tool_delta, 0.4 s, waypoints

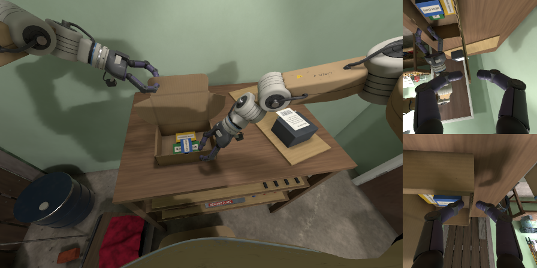R 2 474 303, -57 82 -8, 15 0 -99, 22, tips 0 -20 146, 0 19 147. L -133 273 437, 80 57 19, -14 -13 98, 24, tips 0 21 130, 0 -21 130. Base. Head -9 50. Camera 539, 0 77 63, 100 0 0

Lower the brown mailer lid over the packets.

R500500500500500500482t500511500i500491500 L500500499500500500486t500494500i500508500 E501500
